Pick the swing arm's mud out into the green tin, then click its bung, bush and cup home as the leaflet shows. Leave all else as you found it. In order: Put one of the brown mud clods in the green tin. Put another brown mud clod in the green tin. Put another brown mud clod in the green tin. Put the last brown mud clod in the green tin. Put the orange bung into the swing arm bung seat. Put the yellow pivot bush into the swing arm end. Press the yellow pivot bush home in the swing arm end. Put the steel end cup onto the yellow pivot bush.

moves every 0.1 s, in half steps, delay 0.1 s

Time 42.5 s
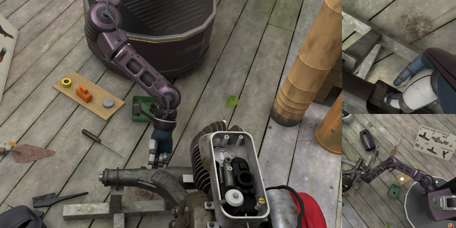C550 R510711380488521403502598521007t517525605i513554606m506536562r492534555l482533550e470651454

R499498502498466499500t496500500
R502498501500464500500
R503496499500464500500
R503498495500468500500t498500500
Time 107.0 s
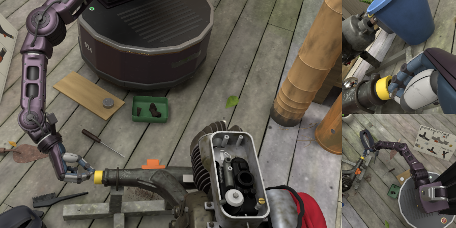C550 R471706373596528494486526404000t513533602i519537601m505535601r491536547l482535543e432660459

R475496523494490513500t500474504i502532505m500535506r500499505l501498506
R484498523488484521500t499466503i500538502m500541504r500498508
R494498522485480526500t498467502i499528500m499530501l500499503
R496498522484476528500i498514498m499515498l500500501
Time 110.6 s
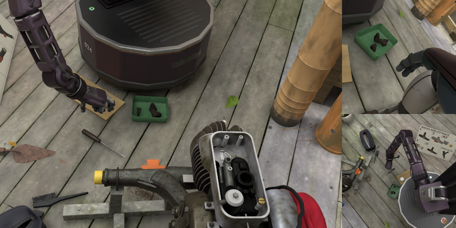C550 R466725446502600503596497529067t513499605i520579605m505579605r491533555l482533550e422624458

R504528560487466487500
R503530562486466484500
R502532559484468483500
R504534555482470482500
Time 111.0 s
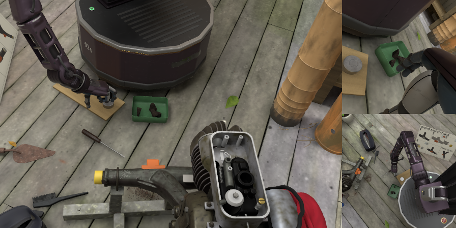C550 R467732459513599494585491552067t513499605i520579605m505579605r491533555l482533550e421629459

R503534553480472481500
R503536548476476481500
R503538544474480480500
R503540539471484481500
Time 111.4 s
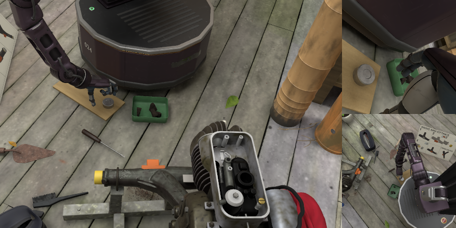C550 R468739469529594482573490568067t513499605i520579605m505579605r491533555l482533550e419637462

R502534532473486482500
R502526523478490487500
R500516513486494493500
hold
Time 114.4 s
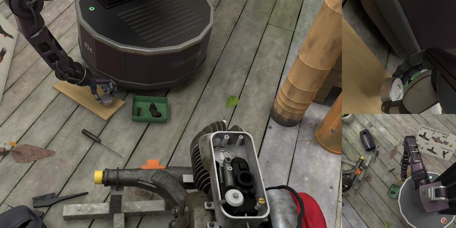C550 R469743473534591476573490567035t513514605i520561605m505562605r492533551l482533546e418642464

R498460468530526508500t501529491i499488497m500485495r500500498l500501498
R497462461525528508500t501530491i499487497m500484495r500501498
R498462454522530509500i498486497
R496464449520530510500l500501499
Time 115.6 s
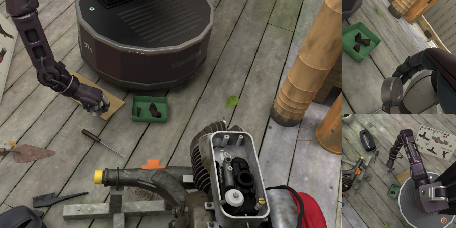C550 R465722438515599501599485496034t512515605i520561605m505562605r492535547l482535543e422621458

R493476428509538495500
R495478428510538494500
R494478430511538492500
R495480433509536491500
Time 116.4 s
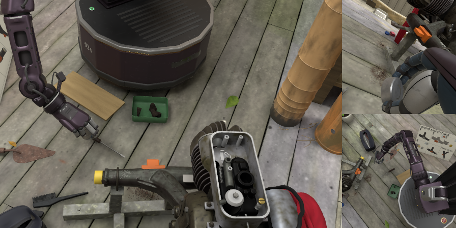C550 R463713409531595505579478443034t512515605i520561605m505562605r492535547l482535543e422625458

R498486441510534485500
R497486443511534483500
R499486444512532481500
R500488446512532479500
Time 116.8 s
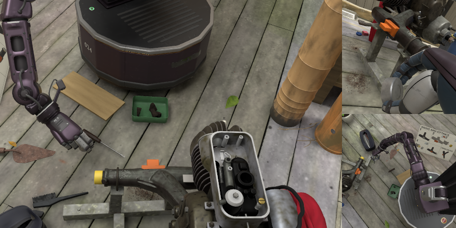C550 R463710396544590504560475424034t512515605i520561605m505562605r492535547l482535543e421633459

R501490449512530479500
R503490453515530478500
R505490453515530478500
R504492455516528477500
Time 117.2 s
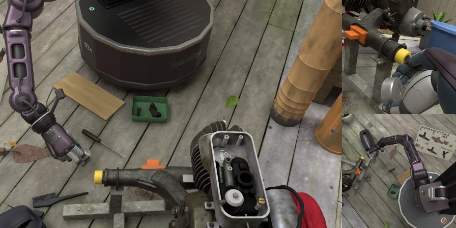C550 R464708386558581503538476411034t512515605i520561605m505562605r492535547l482535543e423643460

R505494458516526477500
R507494463517524475500
R508494466518522473500
R508498470519520471500
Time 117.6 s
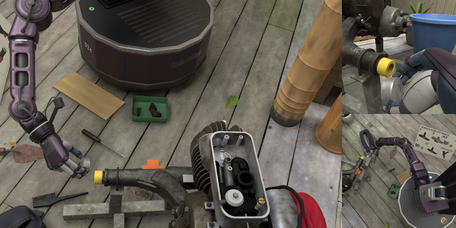C550 R465706377572569501518483403034t512515605i520561605m505562605r492535547l482535543e427650457

R510498471519518471500
R511498474520516474500
R510498476520514474500t501522495i499490498m500488496r500501499
R507498481515512478500t501521495i499491498
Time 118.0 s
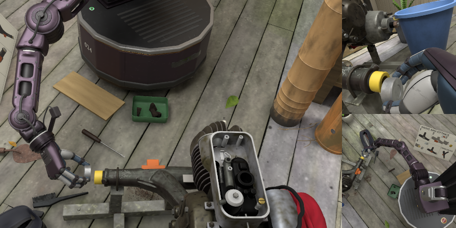C550 R468706372585553501504495400034t512515605i520561605m505562605r492535547l482535543e435657454

R506498487510510485500
R504498496504506491500
hold
hold
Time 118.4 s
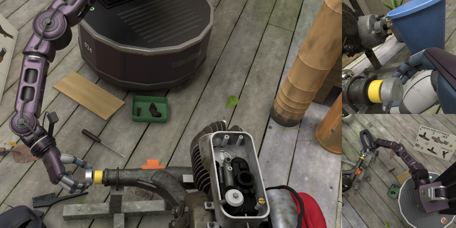C550 R469705370589546499499500400034t512514605i520561605m505562605r492536547l482535543e438658453

R503498499500500504500
R507496499499502506500
R509494500500502504500
R510496503
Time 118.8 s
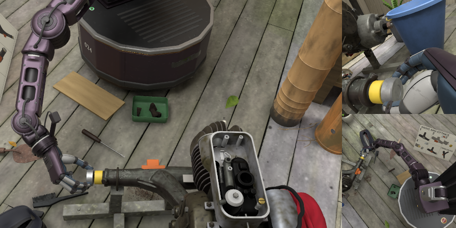C550 R470705370588548499498500400034t512514605i520561605m505562605r492536547l482535543e436657453

R510500503
R511498501
R513498502
R514498503
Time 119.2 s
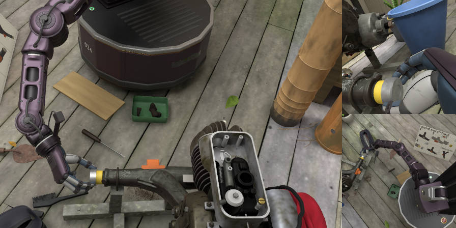C550 R472705370588548499498500400034t512514605i520561605m505562605r492536547l482535543e436657453

R511498501
hold
hold
R504498502t503524494i499489498m500486496
R506498501t503527493i499488497m500485495
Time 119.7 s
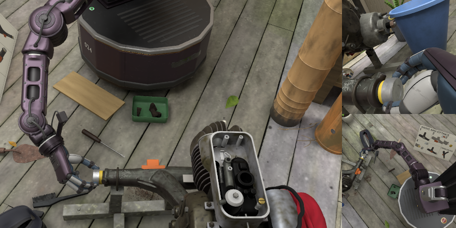C550 R473705370588548498498500400034t512514605i520561605m505562605r492536547l482535543e435657454

R513498502t504529491i499487496m500484494
R517498502t504533489i498485496m500482493
R521500503t505536487i498484496m500481493
R523500503t506538485i498483495m500480492
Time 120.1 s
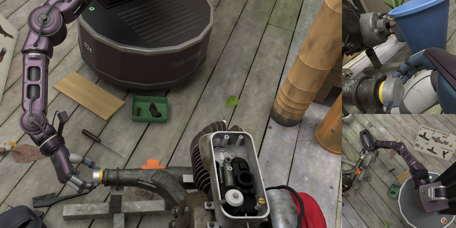C550 R474705370587549498498500400034t510514604i519560605m505562605r492536547l482535543e435656454

R523500503
R526500502m500481493
Rt507538486
R521502503
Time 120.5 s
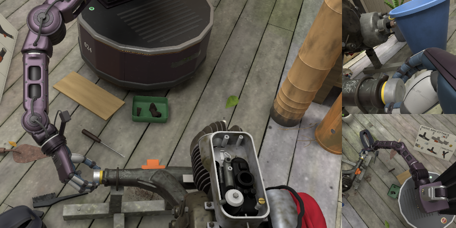C550 R475705370587549498497500400034t508514604i519559604m506561605r492536547l482535543e434656454

hold
hold
R514502503
R510502503
R506500501
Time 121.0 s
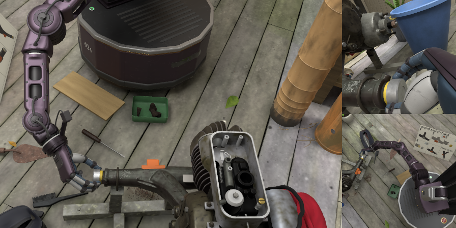C550 R475705370587549498498500400033t508514604i519559604m506562605r492536547l482535543e435656454

R504500502
R502498501
R500498500
R499498502
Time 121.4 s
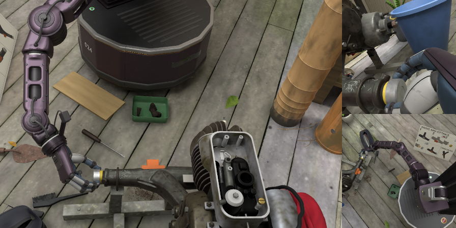C550 R475705370587549499498500400034t508514604i519559604m506562605r492536547l482535543e435656454

R497498501
Rt506535488i499486496m498482493
Rt506536487i499485496m498481493
Rt506538486i499484495m499481492
hold
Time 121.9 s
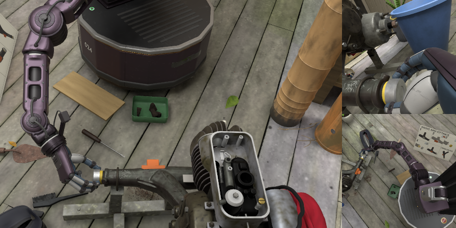C550 R475705370588548499498500400033t509514604i520559605m506562605r492536547l482535543e435656454

Rt504530492i499488497m499485495
Rt501510499i499496500m499495499
Rt500499500i499501500m499501500
Rt500497500i499503500m500503500
Rt500496500i500505500m500505500
Rt502485499i500518500m500516499r500500503l500500501
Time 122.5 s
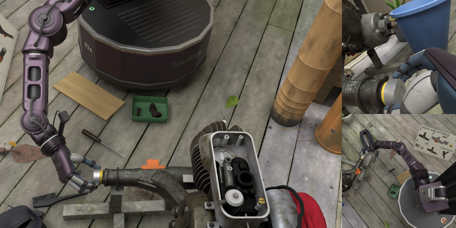C550 R474705370588548498498500400040t509511604i519562605m505565606r492536547l482535543e435656454

Rt503486499i500516500m500514499r500499503l500499505
Rt503491500i500511500r500498506l500499504
Rt502499500r500499503l500499502
Rl500500501
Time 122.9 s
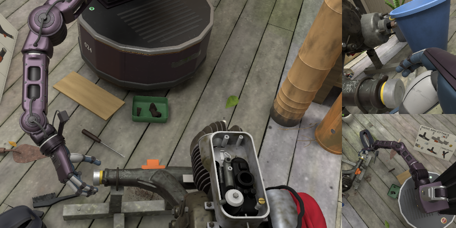C550 R474705370588548499498500400066t512499604i520578605m505579605r492534552l482533547e435656454

Rr500500502l500500501
R502500501
Rl500500501
R497498501r500500502l501499502
R488498501
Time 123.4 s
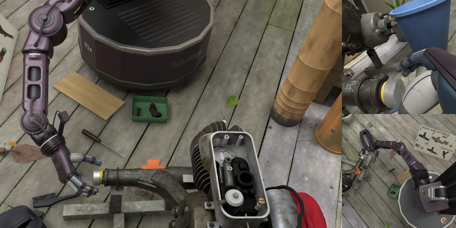C550 R474705370588548499498500400066t512500604i520578605m505579605r492534554l481534548e435656454

R469498500
R452496507
R455488536
R468480569498500499500e422432535
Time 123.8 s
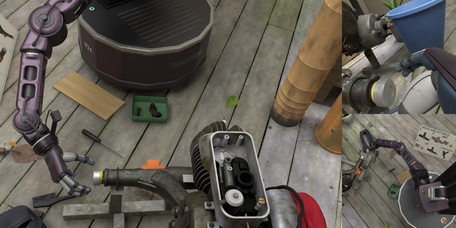C550 R467704371588548498498500400066t512500604i520578605m505579605r492534555l482533550e431654456

R483474588e428396529
R491476591502498501500
R496482576502498501500
R498486559
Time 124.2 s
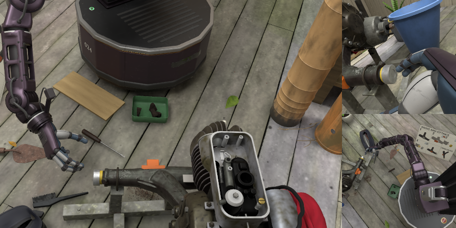C550 R463700389587548499499500400066t512500604i520578605m505579605r492534555l482533550e421632459

R497492534500500500500
hold
R501498503
hold
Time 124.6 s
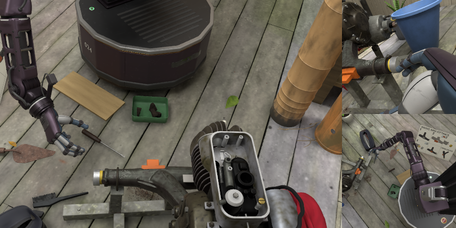C550 R463698394587548498498500400066t512500604i520578605m505579605r492534555l482533550e422627458

hold
hold
hold
hold
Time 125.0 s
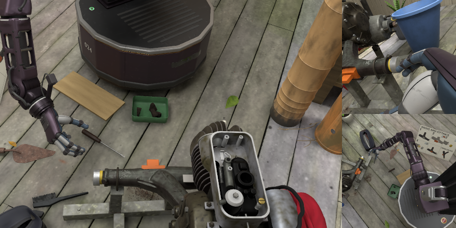C550 R463698394588548499498500400066t512500604i520578605m505579605r492534555l482533550e422627458

hold
hold
hold
hold
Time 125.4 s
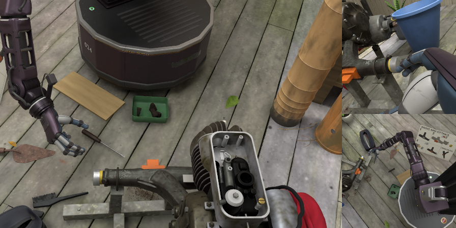C550 R463698394588548499498500400066t512500604i520578605m505579605r492534555l482533550e422627458

done
